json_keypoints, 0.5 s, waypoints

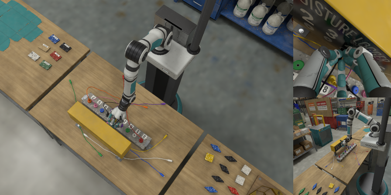R 601 43 169, 68 -1 -73, -21 -96 -19, 10, tips 0 -11 145, 10 -3 144, 6 9 144, -11 13 147, -17 -5 147. Base. Camera 1022 525 1965, -37 -22 -90, -61 79 6
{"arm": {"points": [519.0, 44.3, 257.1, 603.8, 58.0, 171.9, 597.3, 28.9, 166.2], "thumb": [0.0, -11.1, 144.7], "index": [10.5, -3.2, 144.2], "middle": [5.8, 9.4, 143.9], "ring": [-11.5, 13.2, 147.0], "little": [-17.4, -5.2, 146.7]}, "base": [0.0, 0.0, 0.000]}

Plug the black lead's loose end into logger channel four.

{"arm": {"points": [513.5, 44.4, 259.1, 601.2, 66.2, 176.7, 591.2, 21.0, 167.6], "thumb": [0.0, -21.3, 146.7], "index": [19.6, -6.5, 147.1], "middle": [12.7, 17.3, 147.2], "ring": [-12.7, 17.4, 146.9], "little": [-20.7, -6.4, 146.7]}, "base": [0.0, -0.1, 0.000]}
